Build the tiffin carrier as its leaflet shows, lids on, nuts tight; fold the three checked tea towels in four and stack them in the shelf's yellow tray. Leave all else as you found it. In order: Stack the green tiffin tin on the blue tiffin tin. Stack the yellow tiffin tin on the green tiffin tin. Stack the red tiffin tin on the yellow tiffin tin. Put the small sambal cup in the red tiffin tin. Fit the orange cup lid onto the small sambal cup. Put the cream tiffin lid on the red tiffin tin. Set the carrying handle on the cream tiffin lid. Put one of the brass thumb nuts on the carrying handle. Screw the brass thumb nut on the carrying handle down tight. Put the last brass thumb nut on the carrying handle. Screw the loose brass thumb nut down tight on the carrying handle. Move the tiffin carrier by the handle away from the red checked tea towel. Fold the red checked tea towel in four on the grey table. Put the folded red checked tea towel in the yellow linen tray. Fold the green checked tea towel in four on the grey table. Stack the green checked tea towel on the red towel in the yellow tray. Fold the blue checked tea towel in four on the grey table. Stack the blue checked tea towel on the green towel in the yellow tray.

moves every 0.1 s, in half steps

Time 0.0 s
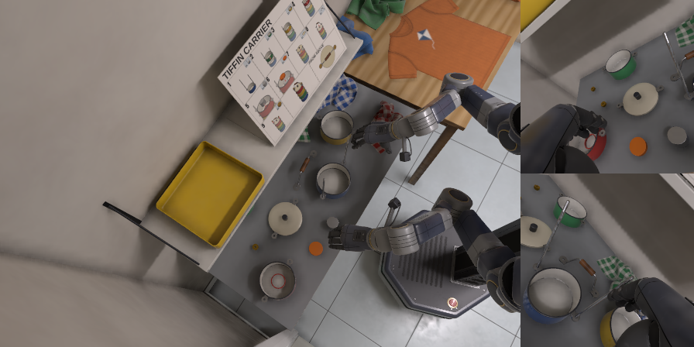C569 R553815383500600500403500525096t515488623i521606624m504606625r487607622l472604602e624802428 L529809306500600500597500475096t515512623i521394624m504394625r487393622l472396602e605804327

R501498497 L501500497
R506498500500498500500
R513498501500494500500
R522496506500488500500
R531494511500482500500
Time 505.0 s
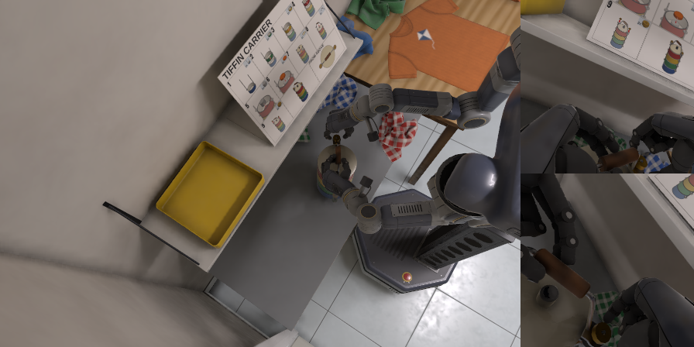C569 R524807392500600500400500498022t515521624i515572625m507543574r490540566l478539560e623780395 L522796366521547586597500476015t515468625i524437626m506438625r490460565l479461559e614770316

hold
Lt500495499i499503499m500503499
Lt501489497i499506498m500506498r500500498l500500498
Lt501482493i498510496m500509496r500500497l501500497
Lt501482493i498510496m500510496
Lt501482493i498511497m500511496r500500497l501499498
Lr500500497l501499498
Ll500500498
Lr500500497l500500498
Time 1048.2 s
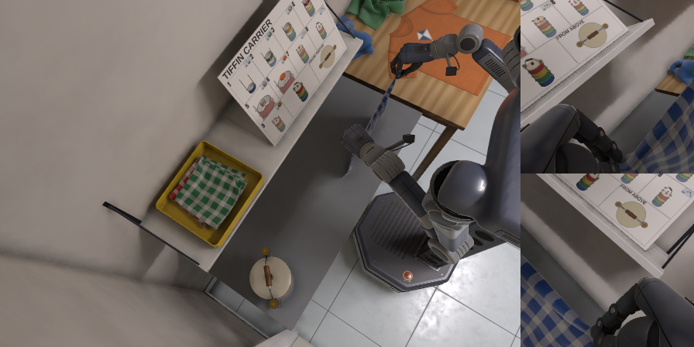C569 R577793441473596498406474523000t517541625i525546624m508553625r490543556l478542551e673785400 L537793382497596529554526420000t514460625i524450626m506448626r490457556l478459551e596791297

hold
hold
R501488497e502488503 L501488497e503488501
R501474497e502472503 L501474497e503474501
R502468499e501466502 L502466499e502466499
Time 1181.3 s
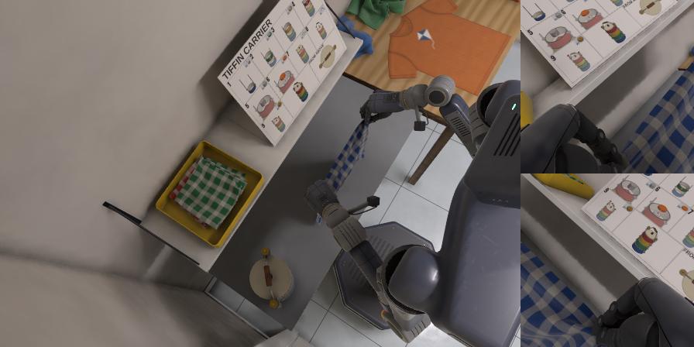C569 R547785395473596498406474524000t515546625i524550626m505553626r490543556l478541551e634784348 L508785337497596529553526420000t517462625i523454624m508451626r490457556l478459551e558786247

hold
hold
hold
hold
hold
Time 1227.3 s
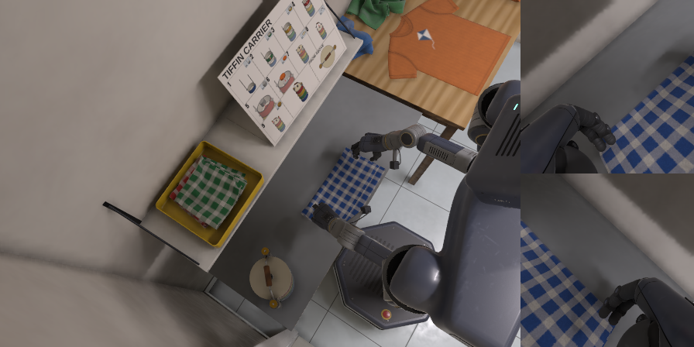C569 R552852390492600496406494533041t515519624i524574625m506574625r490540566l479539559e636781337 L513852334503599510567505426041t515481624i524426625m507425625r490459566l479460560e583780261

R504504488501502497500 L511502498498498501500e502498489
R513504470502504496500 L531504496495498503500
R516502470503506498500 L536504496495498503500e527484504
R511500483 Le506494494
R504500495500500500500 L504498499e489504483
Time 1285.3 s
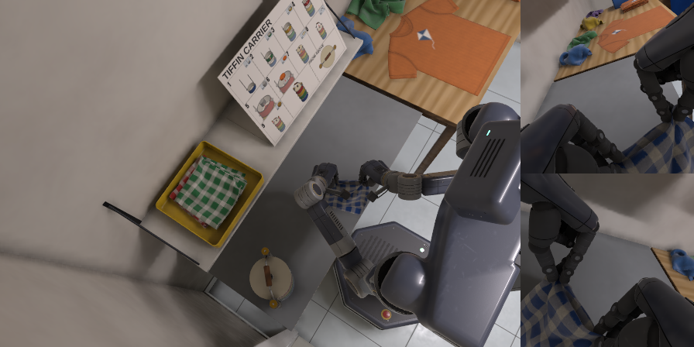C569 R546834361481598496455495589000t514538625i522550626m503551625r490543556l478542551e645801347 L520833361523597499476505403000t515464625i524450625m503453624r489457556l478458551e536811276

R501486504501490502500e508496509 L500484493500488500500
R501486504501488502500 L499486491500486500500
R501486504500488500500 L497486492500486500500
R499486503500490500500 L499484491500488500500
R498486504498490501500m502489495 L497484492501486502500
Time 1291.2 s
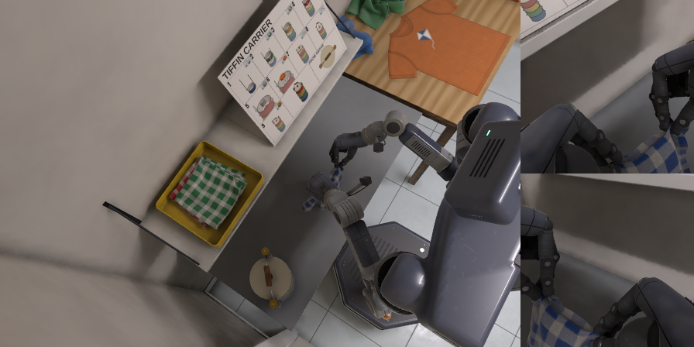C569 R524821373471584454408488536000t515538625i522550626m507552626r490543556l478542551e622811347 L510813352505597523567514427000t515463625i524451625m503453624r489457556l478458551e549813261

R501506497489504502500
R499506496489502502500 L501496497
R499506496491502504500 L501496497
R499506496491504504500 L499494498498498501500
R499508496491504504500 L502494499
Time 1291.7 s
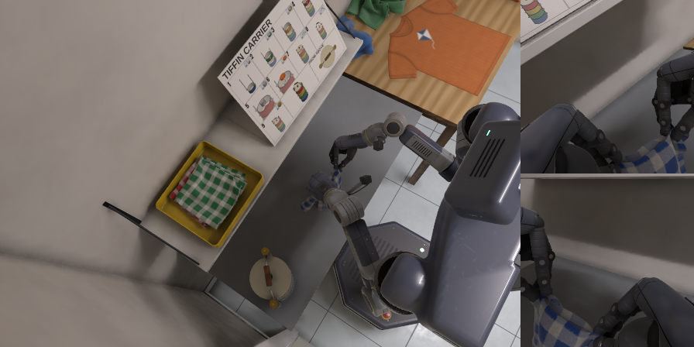C569 R523822372467578447409489541000t515538625i522550626m507552626r490543556l478542551e623810346 L510812352505597523567514427000t515463625i524451625m503453624r489457556l478458551e548813262

R499506496491502504500
R499506496491502504500 L502496499
R499506496491504504500 L502494499
R499506496491504504500 L502494499499500503500
R499506496491502504500
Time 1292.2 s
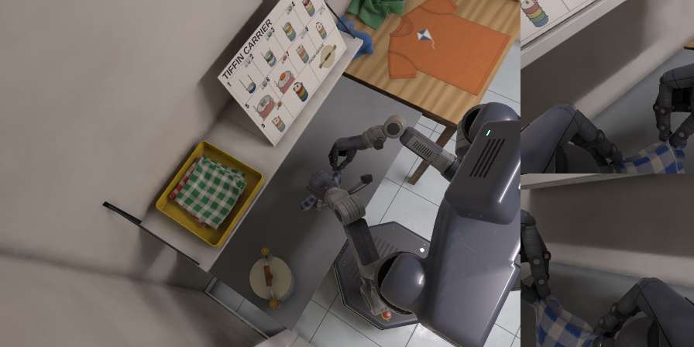C569 R523824371462571441411489544000t515538625i522550626m507552626r490543556l478542551e625810346 L510811352504597522567514427000t515463625i524451625m503453624r489457556l478458551e547813263

R499508496491502504500 L502496499
R498508494491502504500
R498506494491502504500 L502496499
R498506494491502504500 L502496499498500501500
R497506492491500504500 L502494496
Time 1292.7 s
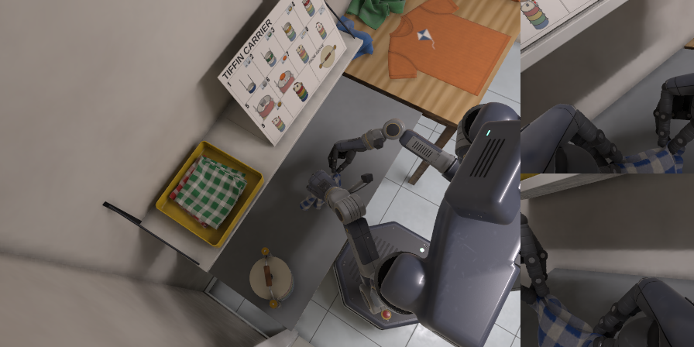C569 R522826370459564435412491546000t515538625i522550626m507552626r490543556l478542551e626809345 L510810352503598521567514427000t515463625i524451625m503453624r489457556l478458551e546813264

R497504492491500504500
R498504494492502505500 L502494499
R498506494492502505500 L502494499500498500500
R498508494489502505500
R498506494489502505500 L502496499498500501500
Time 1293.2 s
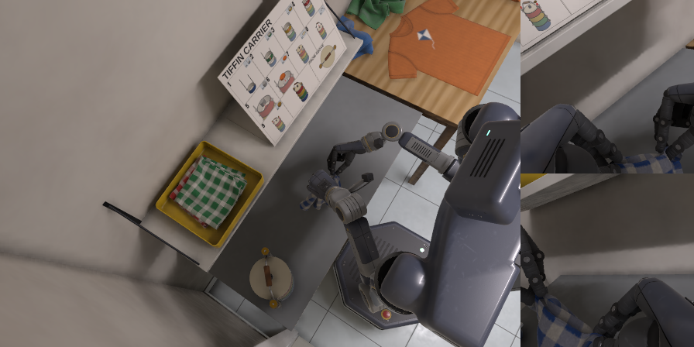C569 R520828368455556430413491548000t515538625i522550626m507552626r490543556l478542551e627809345 L510809352503598521568514428000t515463625i524451625m503453624r489457556l478458551e546813265

R498506494491500504500
R498504494492500503500 L502496499
R499502496
hold
hold
hold
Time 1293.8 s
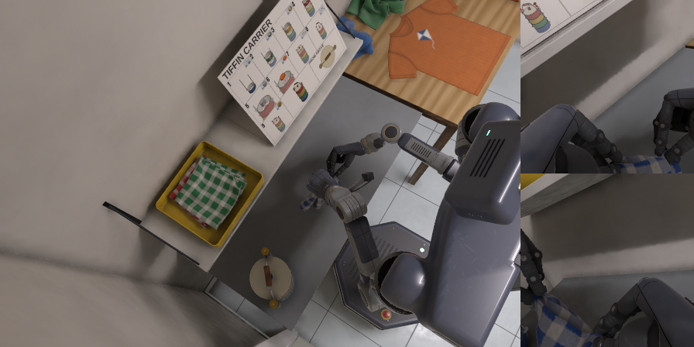C569 R520828367454552428413492549000t515537625i522550626m507552626r490543556l478542551e627809345 L510809352503598521567513427000t515463625i524451625m503453624r489457556l478458551e545813266

hold
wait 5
Rt502525490
Rt502517493i500493497m499495496r500500501l500499501
Rt500501497i503509501m500507498r500497503l501498503
Rt500489499i502517500m500516499r500497507l501498507
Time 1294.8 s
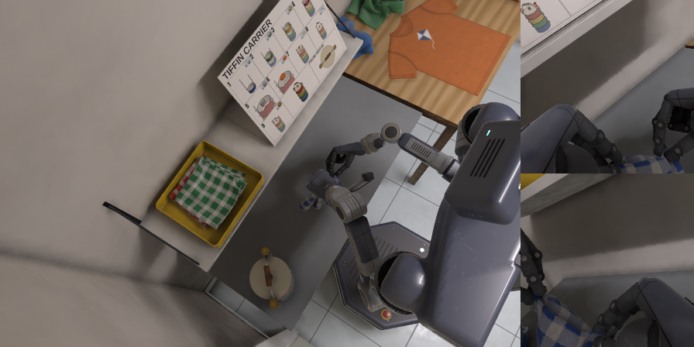C569 R520828367454552428413492549001t516539624i524553626m506555624r490541558l479540553e627809345 L510809352503598521567513427000t515463625i524451625m503453624r489457556l478458551e545813266

Rt499485500i500519500m500517500r500499508l500499505
Rr500500506l500499503
Rt500494501i500506500m500505501l500500502
Rm500501500r500500502
Rl500500502
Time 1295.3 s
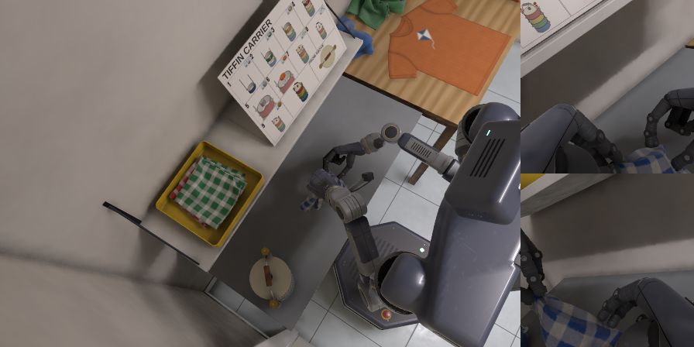C569 R520828367454552428413492549031t515524625i524570626m506570625r490540566l478539558e627809345 L510809352503598521567513427000t515463625i524451625m503453624r489457556l478458551e545813266

Rm500499500
hold
hold
hold
hold
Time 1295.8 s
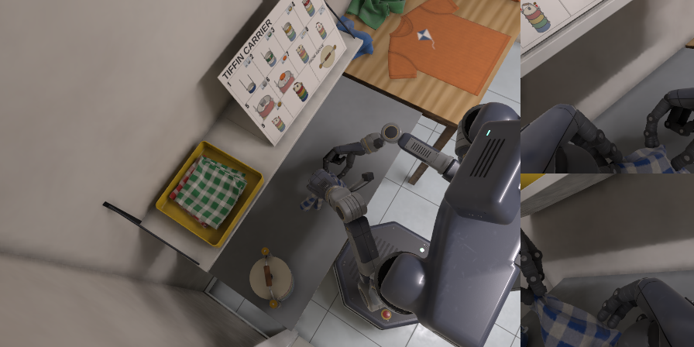C569 R520828367454552428413492549030t515524625i524570626m506569625r490540566l478539559e627809345 L510809352503598521567513427000t515463625i524451625m503453624r489457556l478458551e545813266

hold
hold
hold
hold
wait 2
R506496506t500498500i500502500m500503500e503500505 L502494499501500502500
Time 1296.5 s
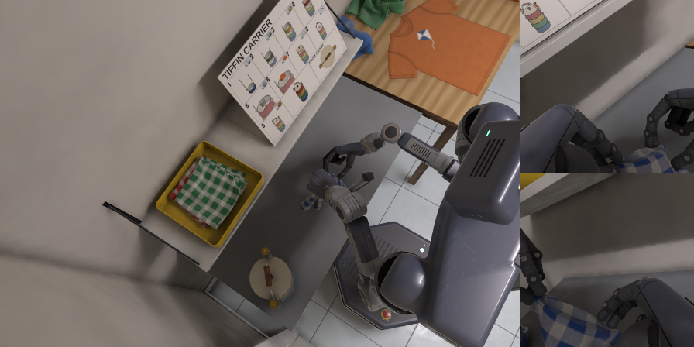C569 R520828367454552428413492549031t515524625i524570626m506569625r490540566l478539559e627809345 L510809352503598521567514427000t515463625i524451625m503453624r489457556l478458551e545813266

R512494514t500497500i500503500 L502490499
R515494519t500495500i500505500m500505500 L503488498501500502500
R515496523498500501500t500498500i500502500m500502500 L502488496502500503500
R512502518494496502500t500497500i500503500m500503500 L502488496
R506506513491496504500m500502500 L501488497
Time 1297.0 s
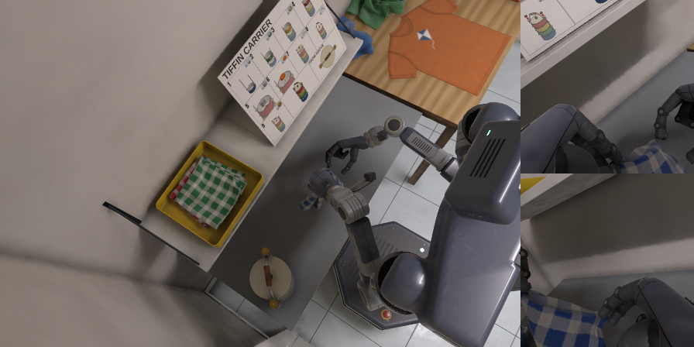C569 R523828373455549426413492548040t515520625i524575626m506574625r490540566l478539559e625810345 L511806352501598522567516427000t515463625i524451625m503453624r489457556l478458551e545813266

R504510509489496505500t500497500m500502500 L502488499503500501500
R503512508488494503500 L502488499
R503512508489494502500m500501500 L503488498502500503500
R504512507491496504500i500501500 L502488496
R503512505489496505500 L502488496
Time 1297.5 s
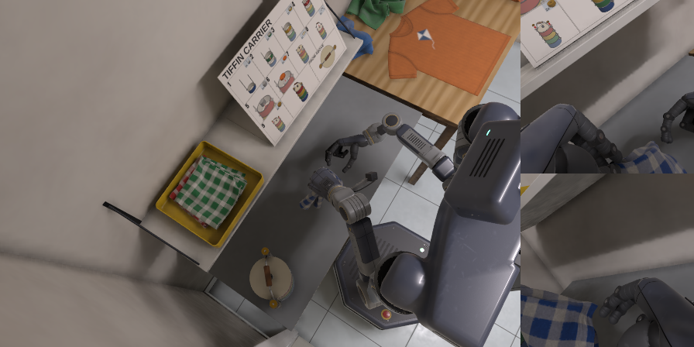C569 R524831375456539419411494545044t515517625i524576626m506576625r490540566l478539559e619811346 L511803352499597523567518428000t515463625i524451625m503453624r489457556l478458551e544813267

R502510506488496503500m500501500 L503488498503500501500
R502510506489496502500 L503488498
R503512508491494504500t500499500 L502488496501500502500
R503512508491494504500 L502488499502500503500
R502510506489496502500i500501500 L502488499
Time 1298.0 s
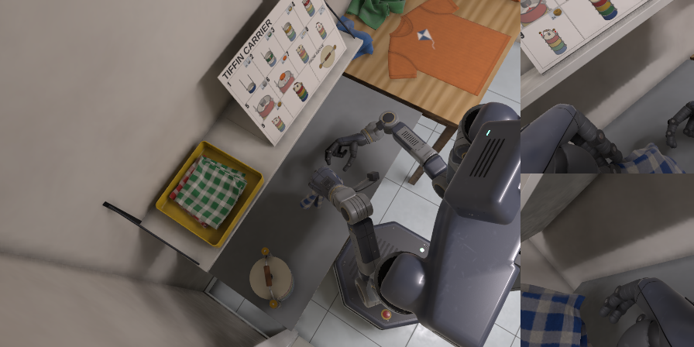C569 R524834377459529413409495541045t515517625i524577626m506577625r490540566l478539559e611812348 L511800352498597525566520428000t515463625i524451625m503453624r489457556l478458551e543813268

R503512505489496502500 L503488498
R504512507489496505500m500501500 L502488496503500501500
R503510508489496505500 L502488496
R502510506489494502500t500499500 L502488496501500502500
R502512506489494502500 L503488498502500503500
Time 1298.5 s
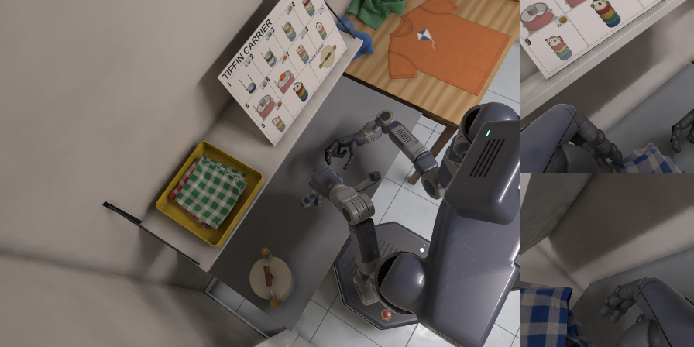C569 R525837379462518409407497538046t515516625i524577626m507578625r490540566l478539559e603813350 L511796351497596527566522428000t515463625i524451625m503453624r489457556l478458551e542813270

R503512505491496504500i500501500 L502490499
R503510505491496504500 L502490499501500502500
R502508503492496503500 L503490498
R501504502 L503492498501500502500
hold
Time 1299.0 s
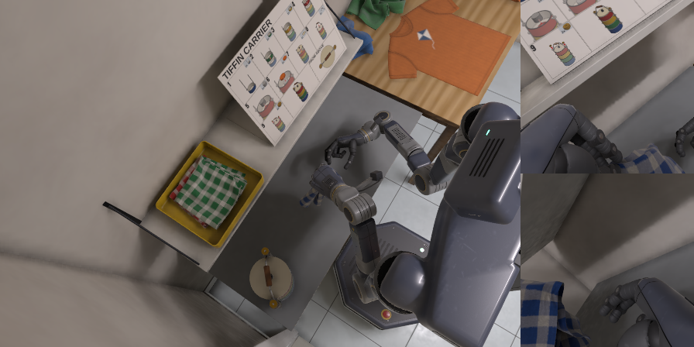C569 R525839380465511407406496535047t515516625i524578626m507578625r490540566l478539559e597812353 L511794351495596528566524429000t515463625i524451625m503453624r489457556l478458551e541812271

hold
R502498499
L501500497
hold
hold
hold
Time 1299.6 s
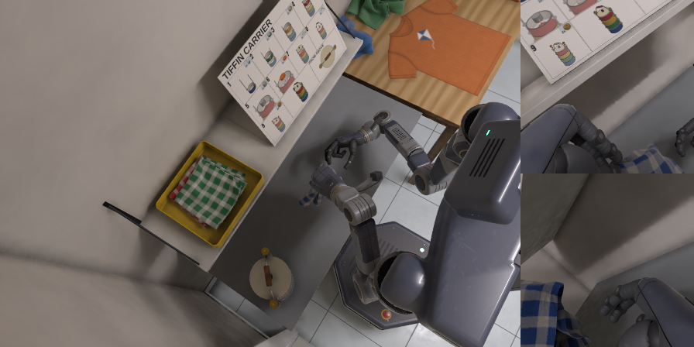C569 R525839380465511407406497535047t515516625i524578626m507578625r490540566l478539559e597812353 L511794351495596528566524429000t515463625i524451625m503453624r489457556l478458551e542812271

hold
hold
R501494497e496494501 L502492499e500494500
R501480497e496480501 L502480499e500480500
R501464497e498466501 L502464499e498466501
R502452499e500460500 L502452496e494458506
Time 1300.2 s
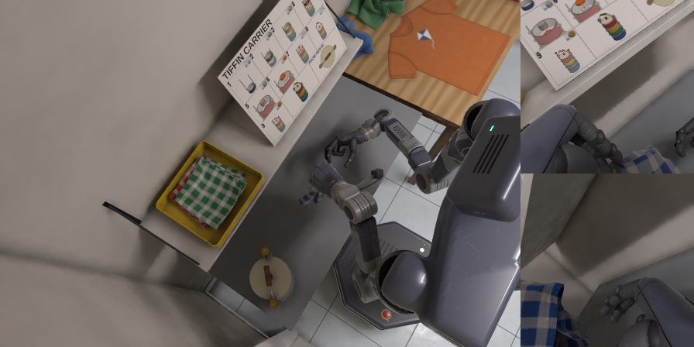C569 R525833380465511407406496535047t515516625i524578626m507578625r490540566l478539559e597808353 L511789351495596528566524429000t515463625i524451625m503453624r489457556l478458551e541808271

R503448498e502458499 L502448496e492458510
R503452498e500460500 L502452499e497458507
R502456499e499458503 L502456499e499458503
R499458498e499458503 L502458499e500458500
R501464497e495458503 L501464497e503460493
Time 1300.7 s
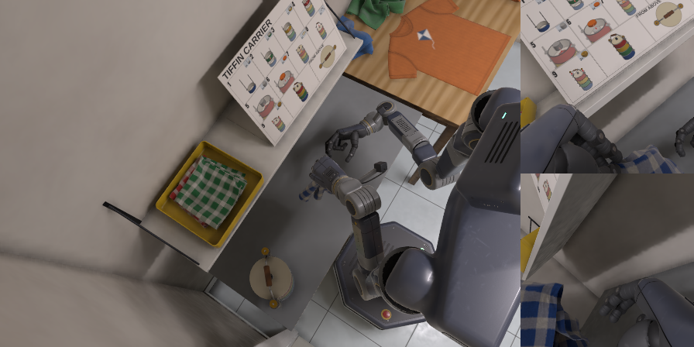C569 R525820380465511407406497535047t515516625i524578626m507578625r490540566l478539559e598797353 L511776351495596528566524429000t515463625i524451625m503453624r489457556l478458551e540797272

R501478497e492464503 L501478497e509466485
hold
R502498499
hold
hold
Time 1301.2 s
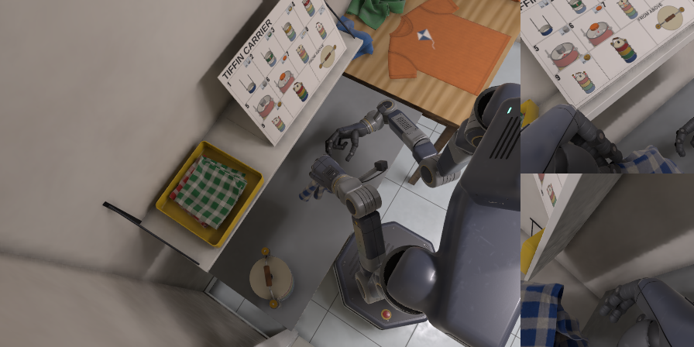C569 R525819380465511407406497535047t515516625i524578626m507578625r490540566l478539559e597792353 L511775351495596528566524429000t515463625i524451625m503453624r489457556l478458551e542792270

hold
hold
hold
hold
hold
